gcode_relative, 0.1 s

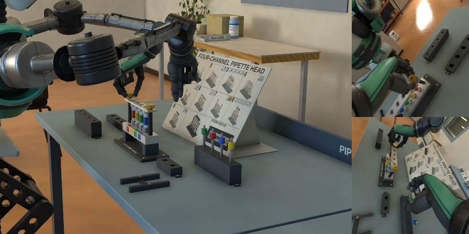R 486 -219 218, 0 1 -100, 51 86 1, 37, tips 15 20 125, 24 73 126, 6 72 125, -10 40 66, -21 39 59. L 469 81 168, 0 -1 -100, 90 -43 0, 17, tips 14 -31 124, 24 -63 125, 7 -63 125, -10 -43 56, -22 -42 51. Base. Camera -206 -1621 548, 43 87 -24, 90 -44 0

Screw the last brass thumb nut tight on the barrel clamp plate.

T2 G91 G1 X0.0 Y0.0 Z0.0 A0.0 B0.0 C0.0 S4.5
T2 M100 (thumb) -1.0 8.2 2.0
T2 M100 (index) 1.0 -3.1 1.1
T2 M100 (middle) -0.2 -4.0 1.0
